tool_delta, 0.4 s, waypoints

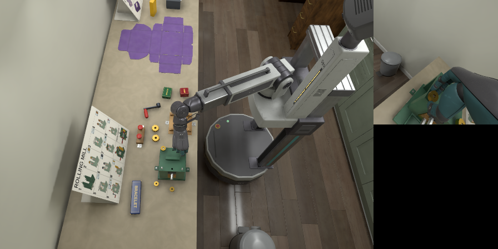R 57 1191 491, -1 100 1, 11 1 -99, 23, tips 15 28 121, 24 66 123, 6 66 123, -9 32 79, -18 32 70. Base. Camera 1370, 6 88 47, 100 -6 0

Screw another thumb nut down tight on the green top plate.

R500500500500501497498t500503501i499500500m500502500r500499498l501501501 B500500500
